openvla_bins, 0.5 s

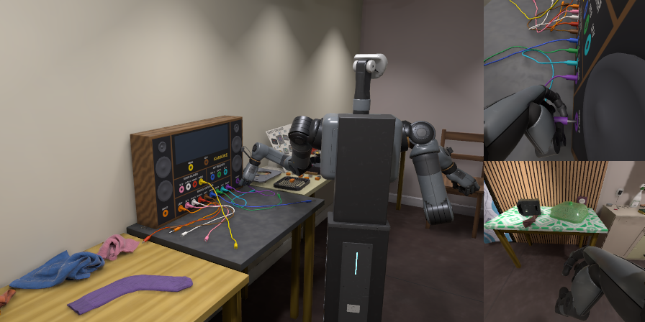R 997 135 1728, 33 71 62, 65 31 -70, 10, tips 17 28 107, 26 65 109, 6 44 75, -13 40 67. L -4 122 2181, -38 59 71, 14 -73 67, 0, tips 10 -38 104, 25 -57 109, 6 -45 64, -14 -43 57. Base. Camera 702, -1 -97 -25

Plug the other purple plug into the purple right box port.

128 128 128 128 128 128 27 128 128 128 128 128 128 128 128 128 128 128 128 139 129 119 128 128 128 26 124 151 139 130 104 140 128 129 135 128 130 136 128 128 128
